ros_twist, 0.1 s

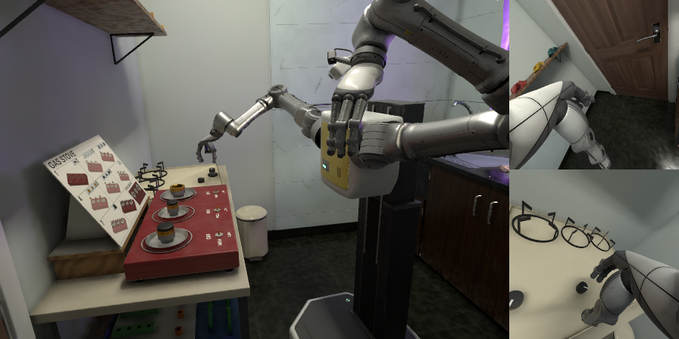R 543 -561 133, 0 1 -100, 73 -69 -1, 64, tips 12 11 134, 26 91 136, 7 91 135, -11 44 71. L 342 479 407, 0 0 -100, -71 -70 0, 104, tips 9 10 133, 25 -112 135, 6 -113 135, -11 -113 131. Base. Camera 643 1016 535, -21 -94 -28, -97 23 -4

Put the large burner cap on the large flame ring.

right_twist: {linear: {x: -0.062, y: -0.225, z: -0.064}, angular: {x: -0.02, y: 0.02, z: -0.47}}
right_gripper: {position: 0.064}
right_thumb: {thumb_x: 0.000, thumb_y: 0.000, thumb_z: 0.000}
right_index: {index_x: 0.000, index_y: 0.000, index_z: 0.000}
right_middle: {middle_x: 0.000, middle_y: 0.000, middle_z: 0.000}
right_ring: {ring_x: 0.000, ring_y: 0.000, ring_z: 0.000}
left_twist: {linear: {x: -0.001, y: -0.003, z: 0.001}, angular: {x: 0.00, y: 0.00, z: 0.00}}
left_gripper: {position: 0.104}
left_thumb: {thumb_x: 0.000, thumb_y: 0.000, thumb_z: 0.000}
left_index: {index_x: 0.000, index_y: 0.000, index_z: 0.000}
left_middle: {middle_x: 0.000, middle_y: 0.000, middle_z: 0.000}
left_ring: {ring_x: 0.000, ring_y: 0.000, ring_z: 0.000}
cmd_vel: {linear: {x: 0.000, y: 0.000}, angular: {z: 0.00}}
